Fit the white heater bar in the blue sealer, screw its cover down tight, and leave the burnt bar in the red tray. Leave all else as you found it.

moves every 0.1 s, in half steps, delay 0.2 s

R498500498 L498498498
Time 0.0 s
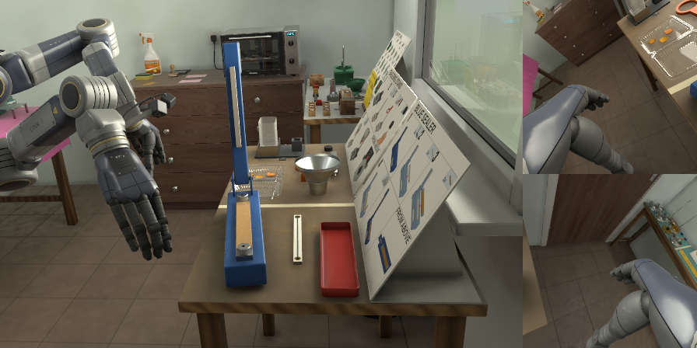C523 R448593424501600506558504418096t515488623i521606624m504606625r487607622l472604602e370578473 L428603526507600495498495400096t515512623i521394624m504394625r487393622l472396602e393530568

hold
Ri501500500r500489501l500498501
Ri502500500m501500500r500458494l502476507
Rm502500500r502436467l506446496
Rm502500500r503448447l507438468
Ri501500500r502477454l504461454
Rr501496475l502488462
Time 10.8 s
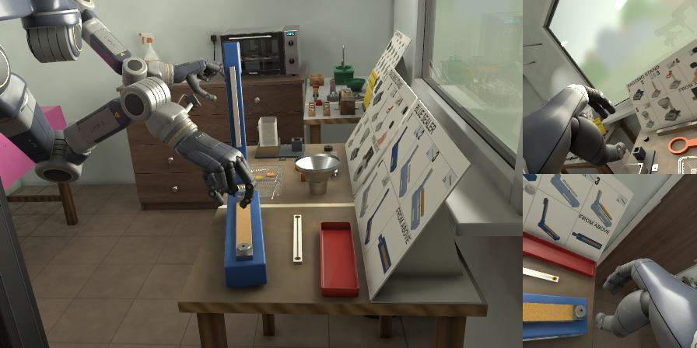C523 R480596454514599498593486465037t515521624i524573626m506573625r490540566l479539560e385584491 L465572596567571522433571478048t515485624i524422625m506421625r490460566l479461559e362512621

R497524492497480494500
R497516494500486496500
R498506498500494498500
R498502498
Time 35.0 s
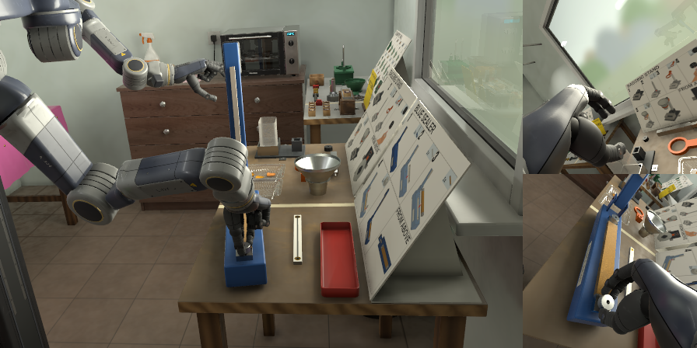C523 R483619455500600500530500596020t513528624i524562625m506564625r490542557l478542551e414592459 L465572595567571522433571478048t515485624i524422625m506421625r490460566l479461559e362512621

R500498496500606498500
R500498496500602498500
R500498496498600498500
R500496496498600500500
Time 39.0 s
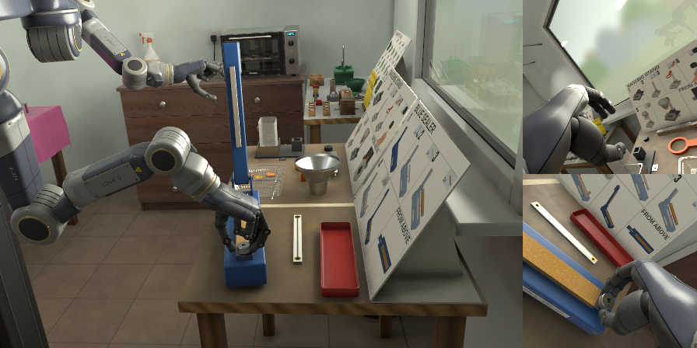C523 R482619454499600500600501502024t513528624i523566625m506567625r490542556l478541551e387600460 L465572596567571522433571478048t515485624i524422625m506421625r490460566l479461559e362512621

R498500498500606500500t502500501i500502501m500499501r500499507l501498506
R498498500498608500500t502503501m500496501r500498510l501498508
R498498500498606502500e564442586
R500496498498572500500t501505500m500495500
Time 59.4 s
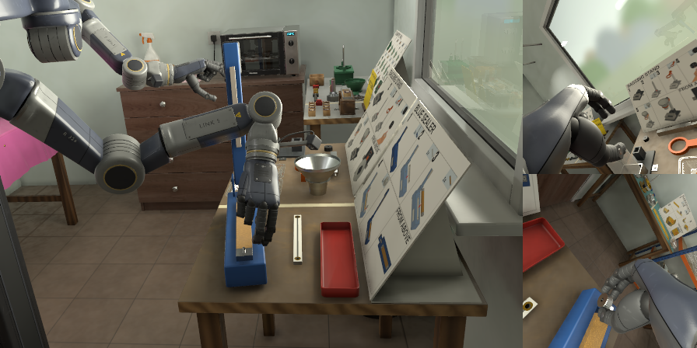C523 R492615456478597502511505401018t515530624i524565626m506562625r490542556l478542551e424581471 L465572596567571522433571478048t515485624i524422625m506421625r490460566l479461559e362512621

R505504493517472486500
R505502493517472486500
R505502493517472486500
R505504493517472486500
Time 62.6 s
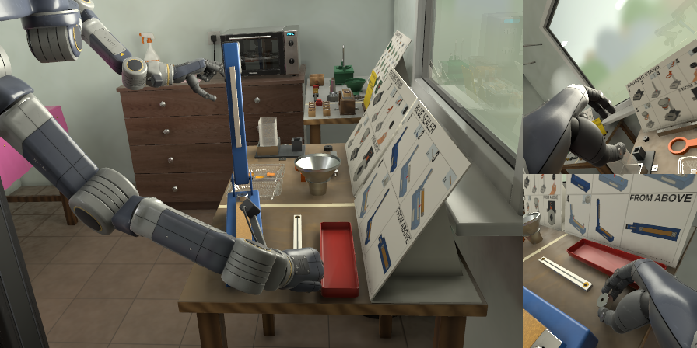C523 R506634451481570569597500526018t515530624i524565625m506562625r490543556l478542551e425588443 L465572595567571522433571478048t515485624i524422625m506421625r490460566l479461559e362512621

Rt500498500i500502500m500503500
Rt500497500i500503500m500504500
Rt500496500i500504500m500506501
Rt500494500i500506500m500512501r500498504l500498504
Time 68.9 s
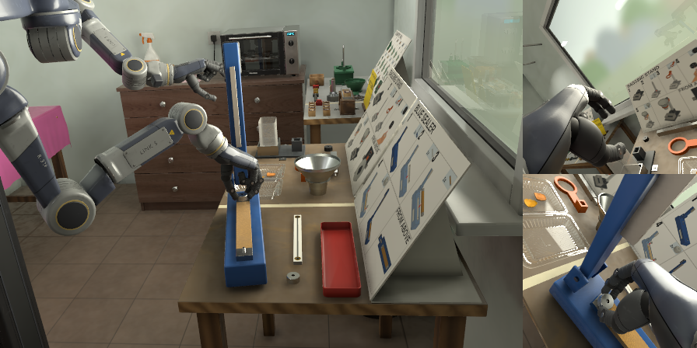C523 R480620515499600499588501548018t516530624i524563625m506564625r490540560l479539555e398597461 L465572595567571522433571478048t515485624i524422625m506421625r490460566l479461559e362512621

R498498500502490500500t501500500i500501500m500501500r500500501l500500501
R496498498500542500500t500499500i500503500m500503500
R496500498500582500500t500499500i500504500m500504500
R498500498500600500500
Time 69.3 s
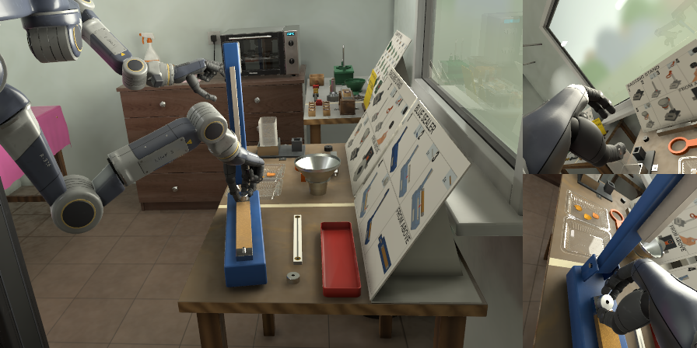C523 R480620515500600500557500582019t516529624i524563625m506563625r490540559l479539553e403596461 L465572596567571522433571478048t515485624i524422625m506421625r490460566l479461559e362512621

R500498498500604498500i500500501r500500503l500500502
R500498498498606498500t500504500i500496500r500500506l500500505
R500498498498608498500
R500496498500576498500i500494499
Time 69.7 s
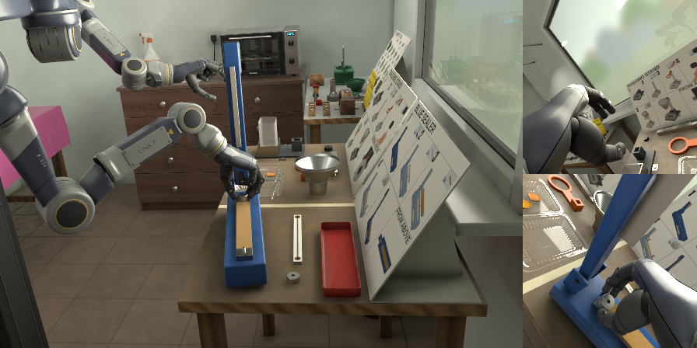C523 R480620516499600500597501525024t515528624i524567625m506567625r491540560l479539555e397597464 L464572596567571522433571478048t515485624i524422625m506421625r490460566l479461559e362512621

R500496496500524498500t501500500i500499500
R499498494498468500500t501507498i499496499m500496499r500500499l500500499
R497498494498422500500t501514496i498494498m500493498r500500497l501500497
R498498496500400500500
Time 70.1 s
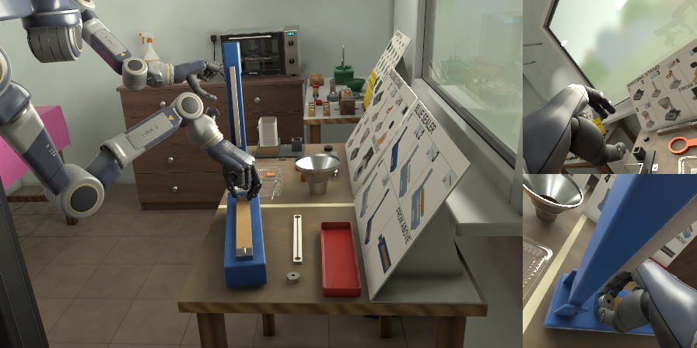C523 R480620516500600501596500473021t515529624i524563625m506567625r491540566l479539559e399594471 L465572596567571522433571478048t515485624i524422625m506421625r490460566l479461559e362512621

R500498496502396500500t499514496i499493498r500500497
R500498498502396498500t500516495i499491497m499493498r499500497l500500498
R500498498502396498500l500500498
R500498498502420500500t500509498i499496499m500497499r500500499l500500499
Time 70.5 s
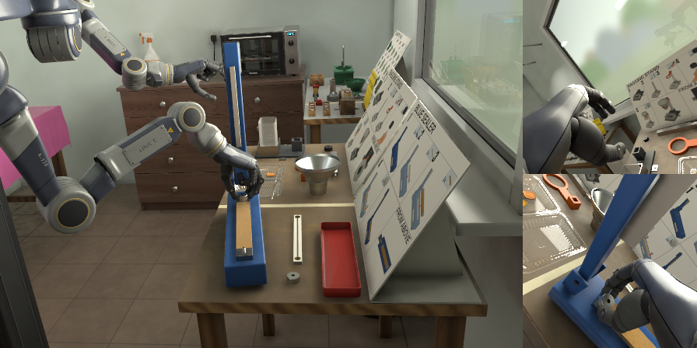C523 R480620516499600499595501531018t517531624i523563625m507565625r491540563l479539557e398597462 L465572595567571522433571478048t515485624i524422625m506421625r490460566l479461559e362512621

R502496498502468500500t500501500i500501500m501500500r501500501l500500501
R500496498502520500500t500499500i500502500m501502500r501500502
R498498500500566498500t499498500i500503500m500504500
R498500500500594498500i500503500e465506513
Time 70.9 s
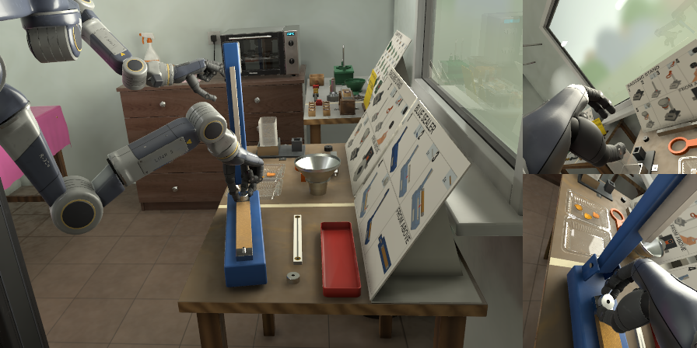C523 R480620515500600499558501582019t517530624i524563625m506565625r490540561l479540555e403596461 L465572596567571522433571478048t515485624i524422625m506421625r490460566l479461559e362512621

R498498498500602500500m500502500
R500498498500604500500t499505500i500495500m500496501r499500504l500499504
R500500500500606498500i500495500m500496501
R500498500498592498500t499505500i500495500m500496500
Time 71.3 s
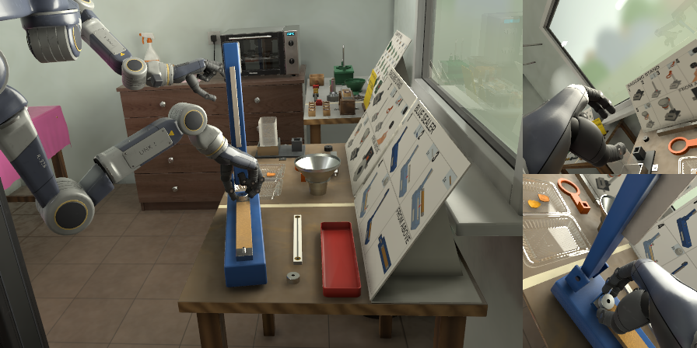C523 R480620515499600500595501532025t516528624i524567625m506568625r491540562l479540556e397597463 L464572596567571522433571478048t515485624i524422625m506421625r490460566l479461559e362512621

Rt500502499i499499499m500499499
R498498496500490500500t502510497i499496499m500496498r500500499l500501499
R498498496500438500500t503517495i499493498m499493497r500500497l501500497
R498498496500404500500t503520494i499491498m499491497l501501497
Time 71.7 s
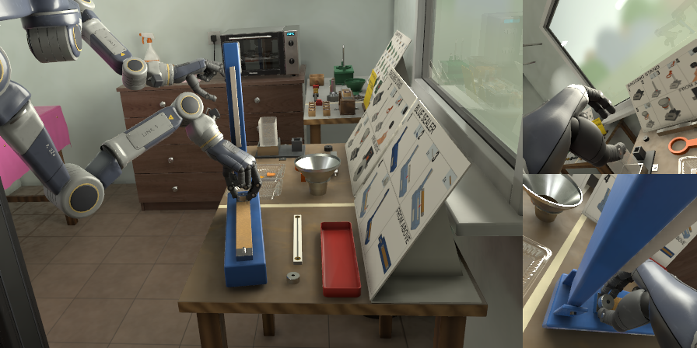C523 R480620516500600500596500472020t514529625i524563626m506566626r490540566l478539560e399594472 L465572596567571522433571478048t515485624i524422625m506421625r490460566l479461559e362512621

R498498498500396500500i498491497r500500497
R500498498502396500500t501519494i498490497m500492497r500500497l501501497
R500498498502396500500
R500498500502404498500t500514496i499492498m500494498l500500499
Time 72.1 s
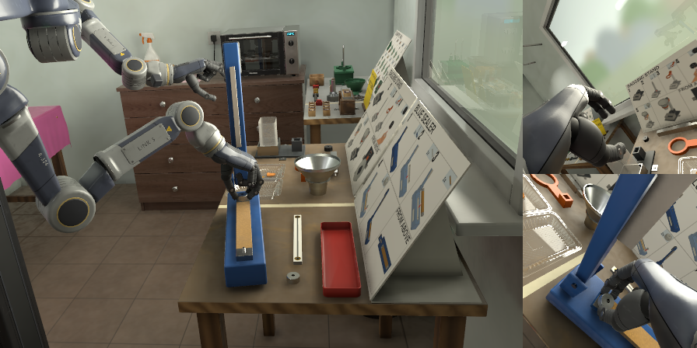C523 R480620515499600499594501533017t517531624i524563626m506564625r490540563l479540557e397597463 L465572595567571522433571478048t515485624i524422625m506421625r490460566l479461559e362512621

R500496500502448498500t500505499i500498500m500498500r500500501l500500501
R498496500502500500500t500500499i500501500m500501500
R498498500500550502500t500499500i500503500m500503500
R498500500500586500500t500498500i500504500m500504500r500500501l500500501
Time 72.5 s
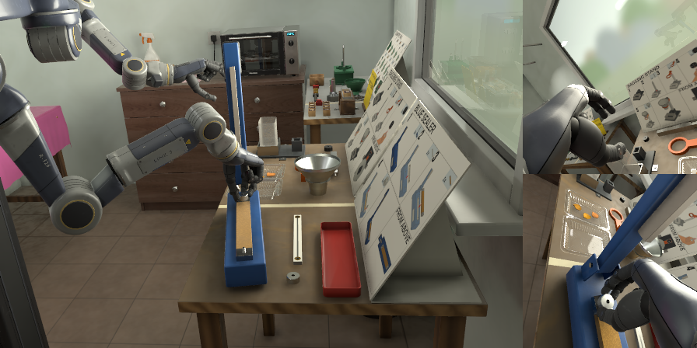C523 R480620515501600499557500582018t517530625i524563626m506564625r490540561l479540555e403596461 L465572596567571522433571478048t515485624i524422625m506421625r490460566l479461559e362512621

R498500498500600500500t500498500i500504500m500504500e470502521
R498498498500604500500t499502500i500496500m501498500r500500504l500499503
R498498500500606500500i500493500m501495500
R500498498498604498500t499502500
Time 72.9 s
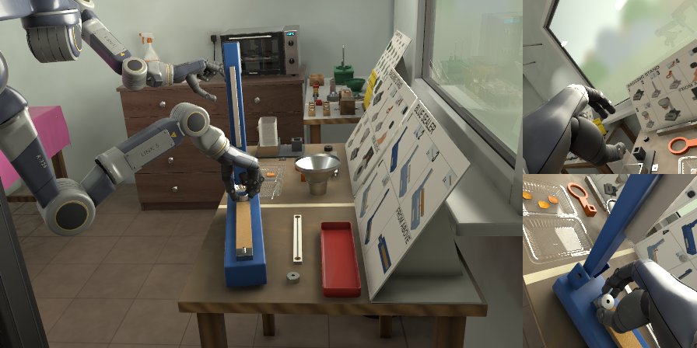C523 R480620515499600500592501540025t516528625i524567626m506568625r490540563l479540557e397597463 L465572596567571522433571478048t515485624i524422625m506421625r490460566l479461559e362512621

R500498498498572498500t500504499i499497499m500499499
Rt501511497i499496498m499497498r500501498l500500499
R496498496500506500500t502518494i498494497m499494497r500500497l501500497
Rt503515496i499494498m500495498
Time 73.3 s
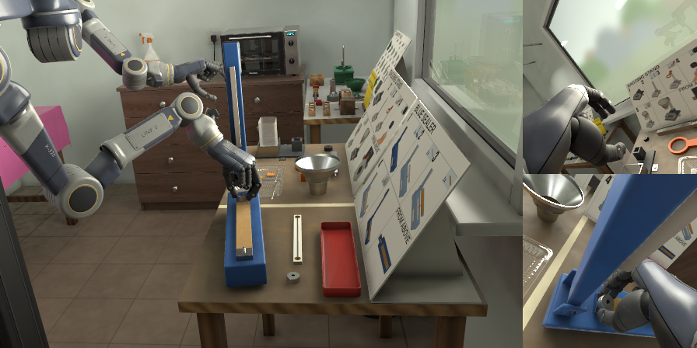C523 R480619516500600500596500471020t514528625i524562626m507565626r490540566l479539559e399593472 L465572596567571522433571478048t515485624i524422625m506421625r490460566l479461559e362512621

Ri499492498m500494498r500500497
R500498496t502515495i498491497m500493497r500500497l501501497
R500498496500492500500t501514496m500494498
R500498496500482500500t501511497i498494498m500496499r500500497
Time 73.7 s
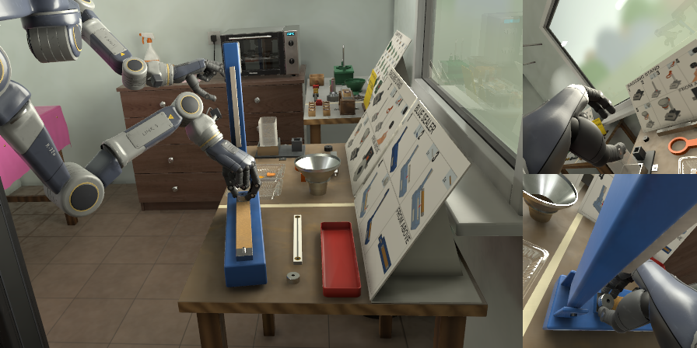C523 R480620516500600500595500468018t515531624i524563626m506565625r490540563l479539557e399593473 L465572596567571522433571478048t515485624i524422625m506421625r490460566l479461559e362512621

R500498496500452500500t501513497i499493498m500496499r500500497l500500498
R500500496500416500500t500514496m500495498l500500498
R498498496500398500500r500501497
R498498496500394500500l500501499
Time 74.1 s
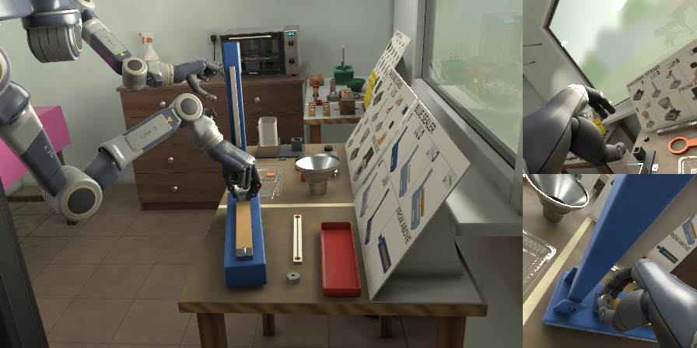C523 R480620516500600500599500487018t516530624i524563625m506564625r491540560l479540554e398595469 L465572596567571522433571478048t515485624i524422625m506421625r490460566l479461559e362512621

R500500498502394500500
R500498498502396500500t500513496m500496499r499501499
R500498498502428498500t500506498i499497499m500498499
R500498498502478498500t500499500i500501500m500501500r500500501l500499500
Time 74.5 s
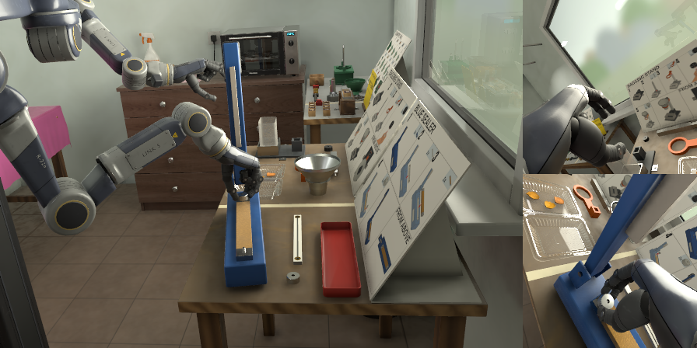C523 R480620515499600499579501561018t516531624i524563625m506564624r491541557l479541552e399597461 L465572596567571522433571478048t515485624i524422625m506421625r490460566l479461559e362512621

R500498498502532500500t500499500i500502500m500502500r501499501
R498498498502576500500t499498500i500503500m500503500
R496500498500596500500t500497500i500503500m500504500
R498500500500600500500m500501500
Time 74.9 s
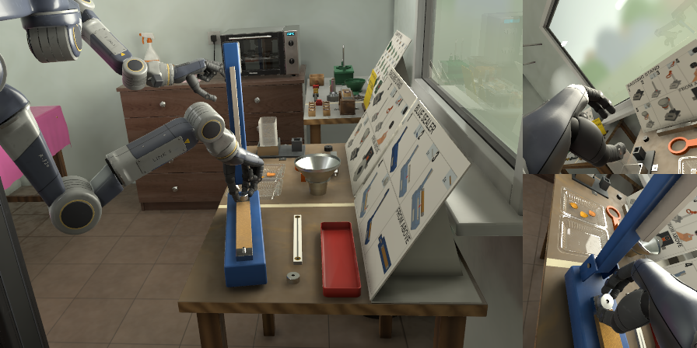C523 R480619515500600500566500575021t516528625i524564626m506565625r490541557l479540552e401597461 L465572596567571522433571478048t515485624i524422625m506421625r490460566l479461559e362512621

R500498500500604500500t499506500i500494500m500496501r499500508l500499508
R500498500498606500500t499506500i500494500m500496501e508478560
R498498500498584498500t499506500i499494500m500496501r499500507
R496498500498534498500t500500499i499499500m500495500
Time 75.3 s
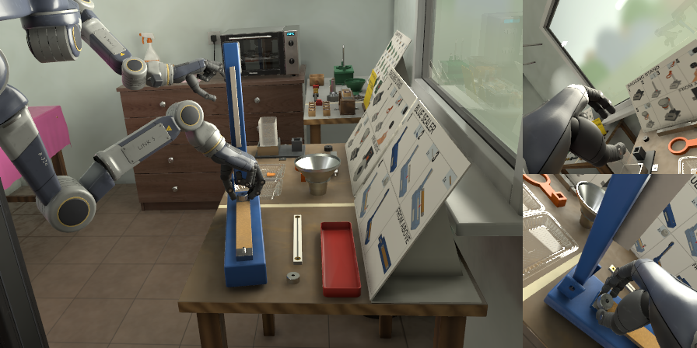C523 R480620515499600501598501519026t516526625i524567626m506568625r491540558l479540552e398596465 L464572596567571522433571478048t515485624i524422625m506421625r490460566l479461559e362512621

R498498498500478500500t501505499i499497499m500498499
R498500496500428502500t502510497i499494498m500496498r500500499l501501499
R496500496500402500500t502515496i499493497m500496497r500500497l501500497
R496498498500396500500t501513497i499493498m500496498
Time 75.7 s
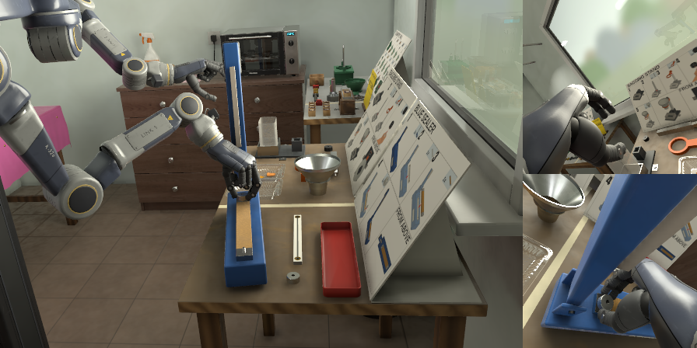C523 R480619516500600500598500481020t514528625i524563626m506563626r490540566l478539560e398595470 L465572596567571522433571478048t515485624i524422625m506421625r490460566l479461559e362512621

R498498498500396500500t500513497i499492498m500495498r500500497l501500497
R498498500502396500500t500514497i499490498m500494498r500500497l501501497
R498498500502412500500t500509498i499494499m500496499r500500499l500500499
Rt500502499i499499499m500499499r500500501l500500501
